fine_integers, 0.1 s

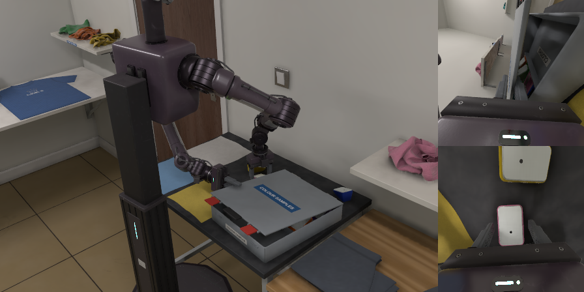R 379 -200 29, 0 0 -100, 91 -41 0, 72. L 169 -254 113, 5 -100 -4, -14 3 -99, 13. Base. Camera -971 -1297 1137, 62 62 -48, 68 -73 -6
37920,-19995,2893,-26381,-17047,6,7249,16885,-25353,11275,2096,-22095,21371,1325,0,0,0

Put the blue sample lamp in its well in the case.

37915,-20066,3707,-26397,-17041,-6,7249,16883,-25360,11309,2105,-22094,21364,1300,-13,-8,0
